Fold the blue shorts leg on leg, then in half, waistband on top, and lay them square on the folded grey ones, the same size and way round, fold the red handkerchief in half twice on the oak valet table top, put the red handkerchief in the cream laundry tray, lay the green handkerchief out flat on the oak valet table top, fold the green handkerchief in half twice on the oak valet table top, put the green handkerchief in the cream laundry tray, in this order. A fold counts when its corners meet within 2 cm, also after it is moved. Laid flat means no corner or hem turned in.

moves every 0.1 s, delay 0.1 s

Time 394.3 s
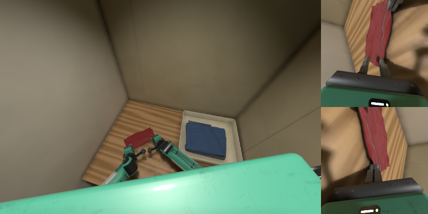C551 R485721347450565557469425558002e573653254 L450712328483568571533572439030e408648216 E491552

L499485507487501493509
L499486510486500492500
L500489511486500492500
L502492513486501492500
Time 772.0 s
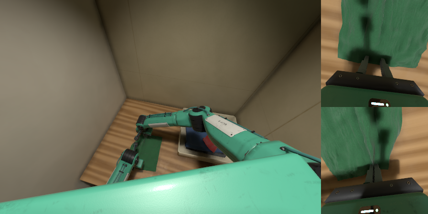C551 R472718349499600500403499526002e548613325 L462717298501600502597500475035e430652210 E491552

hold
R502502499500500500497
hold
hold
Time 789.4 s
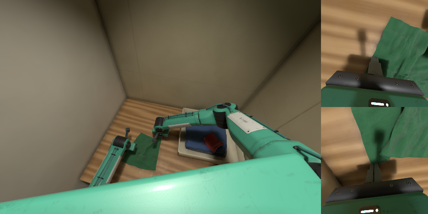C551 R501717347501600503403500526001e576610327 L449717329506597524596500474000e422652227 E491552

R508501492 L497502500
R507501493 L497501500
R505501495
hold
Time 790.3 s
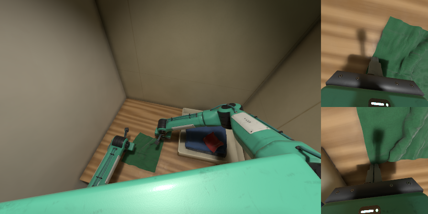C551 R505717344501600503403500526001e581610326 L447716329506597523596500474000e421652226 E491552

L506482510498499496500
L512483519498500495500
L516486526497500494500
L518492528497500495500
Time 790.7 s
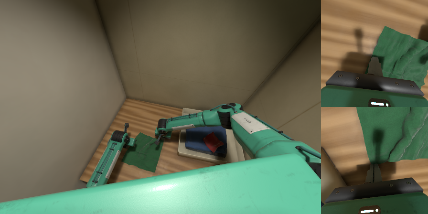C551 R506717344501600503403500526001e581610326 L451710336512597520596493474000e424652234 E491552

L519497530496500496500
L519502528495500497500
L517504525496500498500
L515507520497501499500
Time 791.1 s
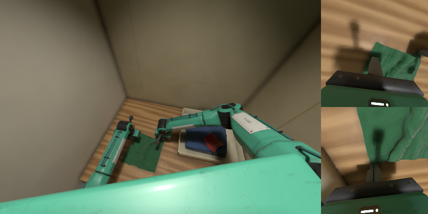C551 R505717344501600503403500526001e581610326 L459710348517598514596487475000e429651249 E491552

L511507514497501499500
R500501498 L508506511498500499500
L504503505
hold
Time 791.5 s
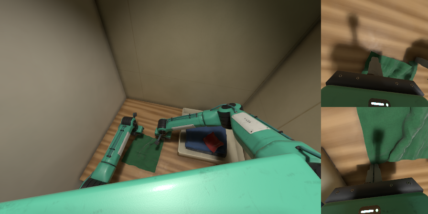C551 R505717343501600503403500526001e581610325 L462713353518598511596485475000e433649256 E491552

hold
hold
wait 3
L499499500
hold
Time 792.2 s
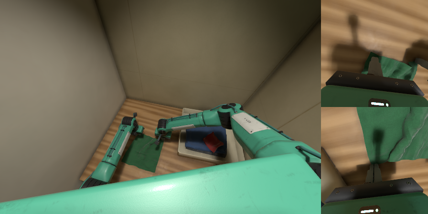C551 R506717344501600503403500526001e581610326 L463713353518598511596485475000e433649256 E491552

L499499499
hold
hold
L501501500499500500500
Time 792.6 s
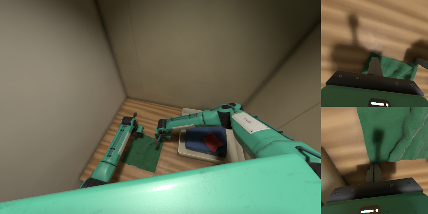C551 R506717344501600503403500526001e581610326 L462713353518598511596485475000e432649256 E491552

L501503501498501501500
L502505502498501502500
L502505502498501503500
L502505501498500502500
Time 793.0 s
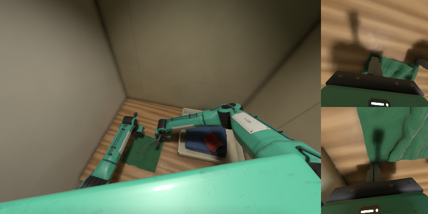C551 R506717344501600503403500526001e581610326 L463715354516598509596486475000e434648259 E491552

L501502501498500501500
L500501500499500501500
hold
hold
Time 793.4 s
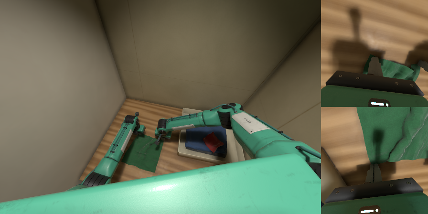C551 R505717343501600503403500526001e581610326 L463716354514599506596488475000e434647261 E491552

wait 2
L500500499
R500500498 L500501499
L500501499
L500501499
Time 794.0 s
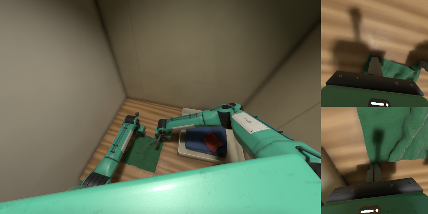C551 R506717343501600503403500526001e581610326 L463716354514599506596488475000e434647261 E491552

L501501499
R500501499 L501501499
L500501499
R500500499
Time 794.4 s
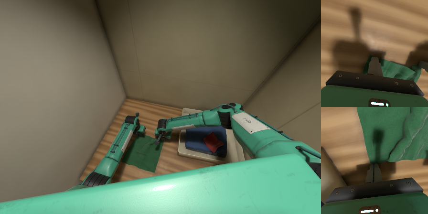C551 R506717343501600503403500526001e581610326 L463717354514599506596488475000e435647261 E491552

hold
L499501499
L497501500
R500501500 L495501500
R500500500 L492501500
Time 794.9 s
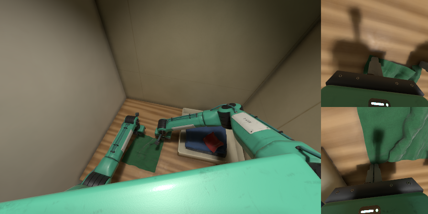C551 R505717344501600503403500526001e581610326 L463717355514599506596488475000e434647261 E491552

R501500501 L490502500
L489502501
R500500501 L489502500
R500500501 L490502500
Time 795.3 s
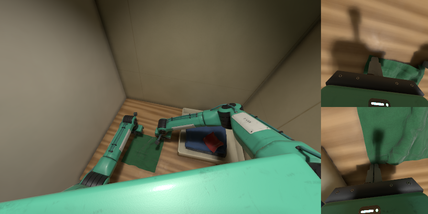C551 R506717344501600503403500526001e581610326 L459717355514599506596488475000e433647262 E491552

R500500501 L490502500
R500500501500500500500 L490502500
R500500501 L491502500
R500500501 L492502500
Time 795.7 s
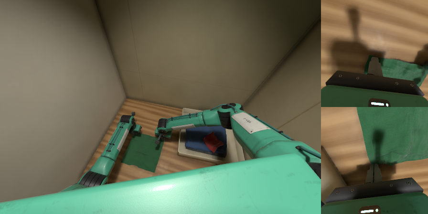C551 R506717344501600502403500526001e581610326 L456717356514599506596488475000e431647262 E491552

R500500501 L493502500
L494502499
hold
hold
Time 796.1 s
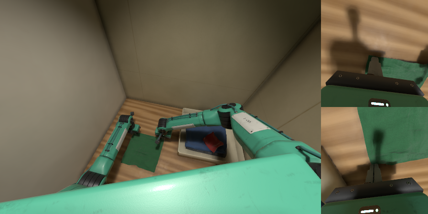C551 R506717345501600502403500526001e581610326 L454717356514599506596488475000e429647262 E491552

L498501499
hold
hold
R500501500
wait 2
R500493500500500500500 L499492498501500500500
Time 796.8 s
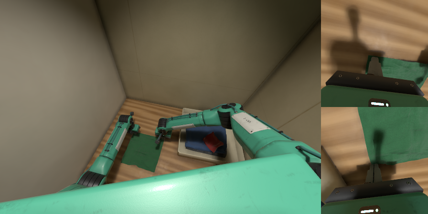C551 R506717345501600502403500526001e581610326 L453717356514599506596488475000e429647262 E491552

R499486500499500500500 L500483495
R498483500498500501500 L501477485503500501500
R498486498497500501511 L503478473504500502512
R497490498496500501500 L504481464505500502500
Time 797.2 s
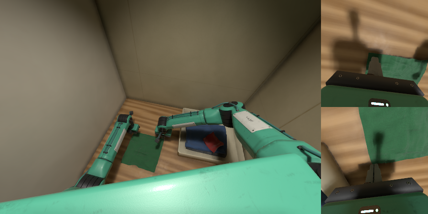C551 R506713345500600501403500526001e582608326 L454711353514599508596489475000e428648257 E491552

R496493499496500501512 L506485460504499501521
R496495500497500501500 L506490459503499501500
R496496500497500501512 L507492458503500501512
R496496500497500501500 L508493458504500501500
